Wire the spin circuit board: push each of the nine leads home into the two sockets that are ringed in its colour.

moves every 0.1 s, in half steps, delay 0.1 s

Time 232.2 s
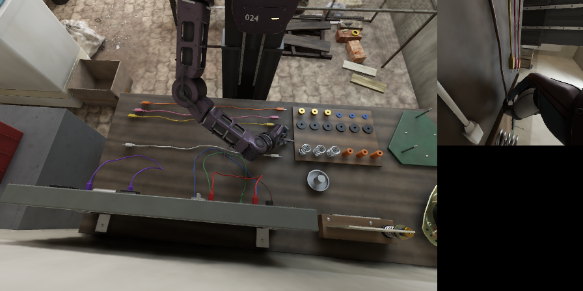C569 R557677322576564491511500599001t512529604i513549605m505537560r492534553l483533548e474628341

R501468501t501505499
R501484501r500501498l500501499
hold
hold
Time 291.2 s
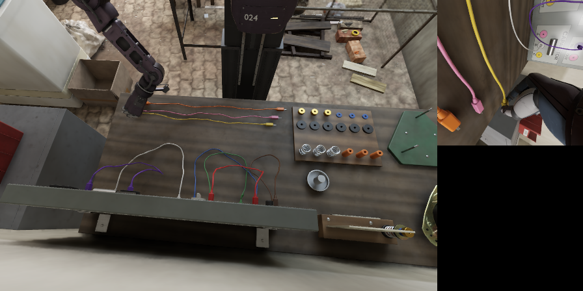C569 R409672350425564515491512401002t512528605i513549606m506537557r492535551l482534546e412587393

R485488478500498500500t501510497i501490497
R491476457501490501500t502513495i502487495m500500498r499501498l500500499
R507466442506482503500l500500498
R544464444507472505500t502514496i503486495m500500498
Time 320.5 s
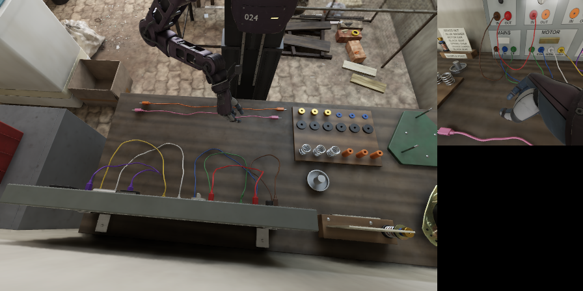C569 R521666341563577488476505403011t512523605i512556605m506537562r492534555l482533550e444634409

R603512533496480504500e569544499
R600514536496482504500e571538500
R595518538496484504500e570530509
R585520539497486503500e564522514
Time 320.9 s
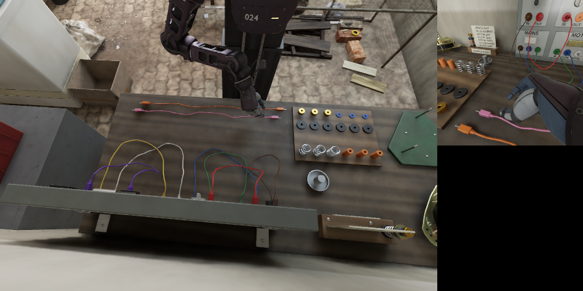C569 R542669349562578494489501401011t512523605i512556605m506537562r492534555l482533550e460643410

R560524542499490501500e540510520
R532526541499492501500e516498523
R509522530
R498516518
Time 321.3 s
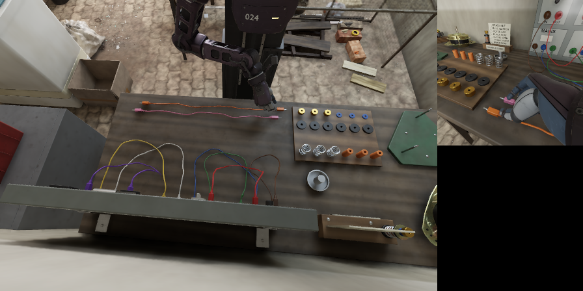C569 R550674358561579496495499400011t512523605i512556605m506537562r492534555l482533550e465644415

R495508507
hold
hold
hold
hold
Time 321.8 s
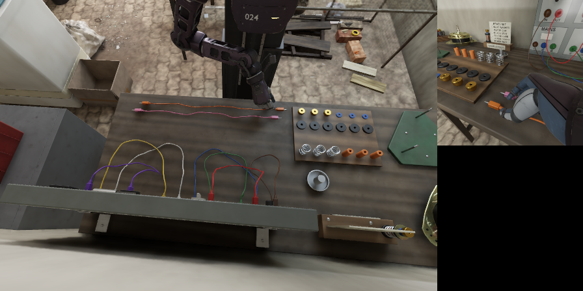C569 R550675359561579497495500400011t512523605i513556605m506537562r492534555l482533550e464643416

hold
R500502494
R500504494
hold
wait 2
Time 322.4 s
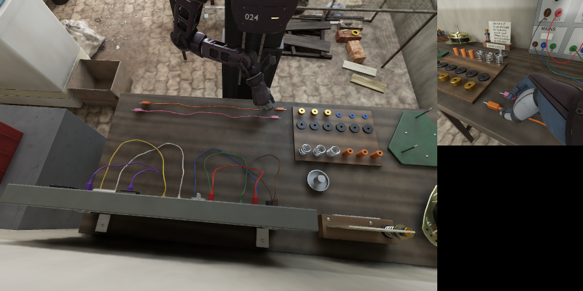C569 R549675358561579496495499400011t512523605i512556605m506537562r492534555l482533550e464643415

R510504499501500501500
R518510499501500504500
R526518498501500507500
R530524497501502507500
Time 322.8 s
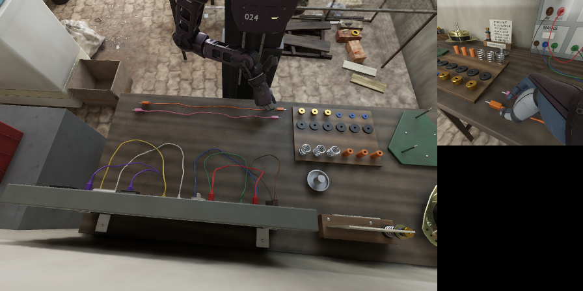C569 R552677358559581497495500400011t512523605i512556605m506537562r492534555l482533550e468644415

R524524497
R513522499501500504500t500505500i500496500
R504518499
R503512497t500505500i500495500
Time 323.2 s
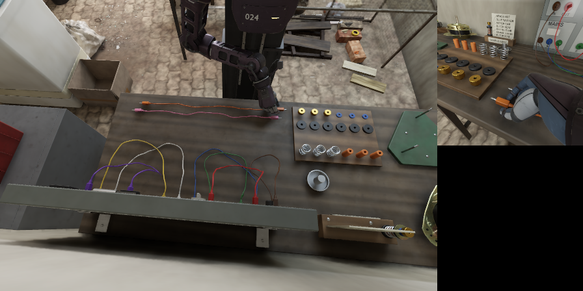C569 R555681358557582497494500400007t513525605i513554605m506537562r492534555l482533550e472645415

Rt499505500i500495500
Rt499506500i501495500
Rt499506500i501494500
Rt499507500i501494500
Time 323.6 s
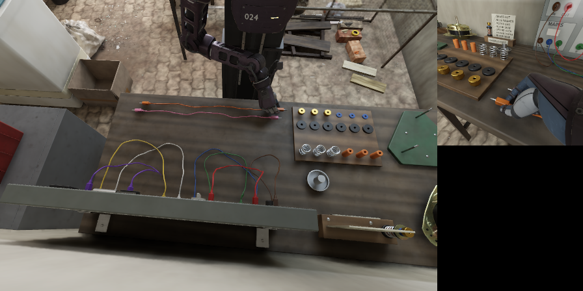C569 R555681358557582497494500400002t514529605i513551606m506537562r492534555l482533550e472645415

R503504503t498505498i500495498
R504494502t499509496i501491496m500500498r500500498l501500499
R503476500t499509496i501489496m500500497l501500498
R501458499t501508497i502491497r500500497e497500497
